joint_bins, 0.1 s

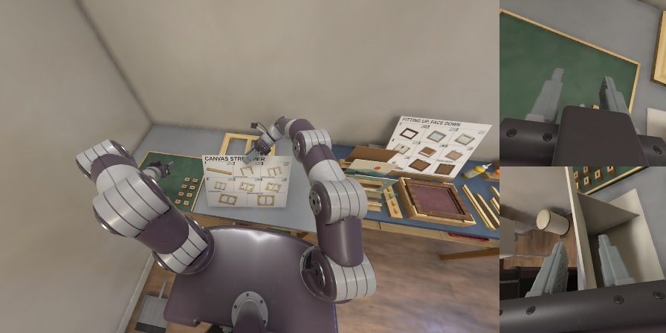R joints -15 53 27 47 -130 -79 -90, 473 98 250, -43 66 -62, 86 9 -50, 40. L joints 56 22 65 74 -60 -40 22, 426 506 177, 77 15 -62, 20 -98 2, 48. Torso joints 875. Base. Camera 13 13 879, 55 8 -83, 15 -99 0

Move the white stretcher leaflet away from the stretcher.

128 128 127 127 128 127 129 109 128 128 128 128 128 128 128 130 128 128 128 128
